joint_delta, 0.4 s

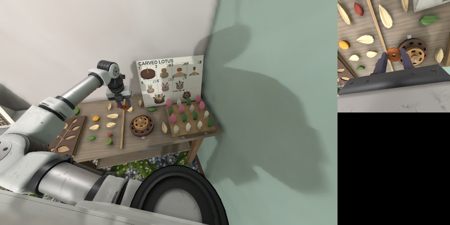R joints -90 99 87 100 82 89 149, 646 327 930, 5 1 -100, 34 -94 0, 36. Torso joints 599. Base. Camera 247 13 1387, 64 10 -76, 16 -99 0

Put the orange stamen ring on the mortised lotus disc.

R500500500500500500500494 B485432517
